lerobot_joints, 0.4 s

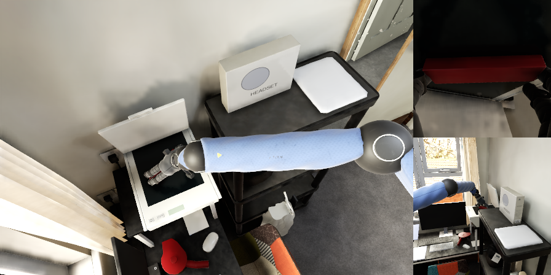R joints 105 -18 -115 54 -46 2 54, 972 457 153, 51 32 -80, -47 88 5, 140, tips 0 -83 177, 15 85 178, -15 74 181. Torso joints 867. Camera 436 392 1080, 52 -12 -84, -38 -92 -10
{"j1.pos": 105.1, "j2.pos": -18.4, "j3.pos": -115.2, "j4.pos": 54.3, "j5.pos": -46.3, "j6.pos": 1.8, "j7.pos": 53.9, "grip.pos": 92, "thumb_x.pos": 0.0, "thumb_y.pos": -82.6, "thumb_z.pos": 177.1, "index_x.pos": 15.2, "index_y.pos": 84.9, "index_z.pos": 177.5, "middle_x.pos": -15.2, "middle_y.pos": 74.3, "middle_z.pos": 180.7, "t1.pos": 867.4}

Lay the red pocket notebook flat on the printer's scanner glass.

{"j1.pos": 104.9, "j2.pos": -18.4, "j3.pos": -115.2, "j4.pos": 54.1, "j5.pos": -46.1, "j6.pos": 2.0, "j7.pos": 53.8, "grip.pos": 99, "thumb_x.pos": 0.0, "thumb_y.pos": -89.2, "thumb_z.pos": 176.8, "index_x.pos": 15.2, "index_y.pos": 91.1, "index_z.pos": 177.1, "middle_x.pos": -15.2, "middle_y.pos": 80.4, "middle_z.pos": 180.6, "t1.pos": 867.2}
